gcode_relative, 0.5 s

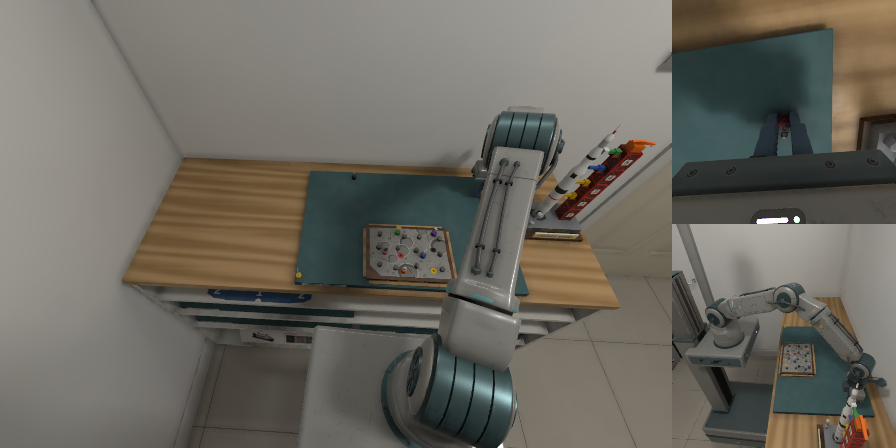R 667 -243 32, 0 1 -100, 0 -100 -1, 14. Base. Camera -4 157 755, 57 6 -82, 10 -99 0

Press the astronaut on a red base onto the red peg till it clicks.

G91 G1 X-22.6 Y24.3 Z54.6 A0.0 B0.0 C0.5 S0.0
